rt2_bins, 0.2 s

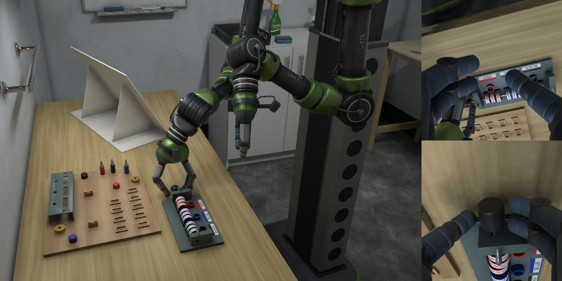R 508 125 25, 2 20 -98, -99 11 0, 30, tips 0 -24 145, 12 23 146, -12 23 146. L 362 240 190, 0 0 -100, 42 91 0, 25, tips 0 22 145, 12 -20 146, -12 -21 147. Base. Camera 811 1077 710, -35 -81 -47, -92 39 1

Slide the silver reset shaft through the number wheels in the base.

0 126 122 128 128 128 128 193 128 128 129 128 128 128 128 128 128 128 128 128 128 128 128 204 128 128 128 128 128 128 128 128 128 128 128 128
